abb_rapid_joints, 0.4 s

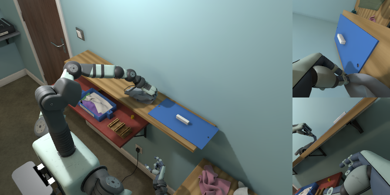R joints 50 74 70 119 -40 -15 -37, 393 -142 1029, 6 100 -2, 100 -6 0, 37, tips 12 5 105, 13 73 106, 5 37 62, -9 34 56. L joints 129 25 42 83 8 -23 -95, 635 78 1188, 46 -3 -89, -18 98 -12, 0, tips 11 -36 105, 14 -43 105, 5 -38 53, -8 -36 47. Torso joints 839. Base. Camera -102 -579 2116, 52 51 -69, 71 -71 1
T_ROB_R: MoveAbsJ [50.4,73.7,69.5,119.2,-39.9,-15.3,-37.1], vmax, fine, tool0;
T_ROB_R: g_MoveTo 36.9;
T_ROB_R: Set_thumb [12.3,5.2,104.9];
T_ROB_R: Set_index [12.6,72.5,105.6];
T_ROB_R: Set_middle [5.4,36.8,62.4];
T_ROB_R: Set_ring [-8.5,34.0,55.7];
T_ROB_L: MoveAbsJ [128.5,25.0,41.9,82.6,7.8,-23.4,-94.7], vmax, fine, tool0;
T_ROB_L: g_MoveTo 0.0;
T_ROB_L: Set_thumb [10.8,-35.9,105.2];
T_ROB_L: Set_index [14.0,-42.8,105.4];
T_ROB_L: Set_middle [5.4,-38.0,52.7];
T_ROB_L: Set_ring [-8.3,-36.0,46.8];
Set_torso [839.1];
Set_base [0.0,0.0,0.0];

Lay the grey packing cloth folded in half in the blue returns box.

T_ROB_R: Set_thumb [12.4,5.2,104.9];
T_ROB_R: Set_index [12.5,71.9,105.5];
T_ROB_R: Set_middle [5.4,36.7,62.4];
T_ROB_R: Set_ring [-8.5,34.0,55.8];
T_ROB_L: MoveAbsJ [136.2,19.8,39.8,84.4,15.7,-23.7,-92.0], vmax, fine, tool0;
T_ROB_L: g_MoveTo 0.2;
T_ROB_L: Set_thumb [14.3,-54.1,98.2];
T_ROB_L: Set_index [17.5,-24.5,97.4];
T_ROB_L: Set_middle [5.5,-38.0,52.6];
T_ROB_L: Set_ring [-8.3,-36.1,46.7];
Set_base [0.1,0.1,0.0];
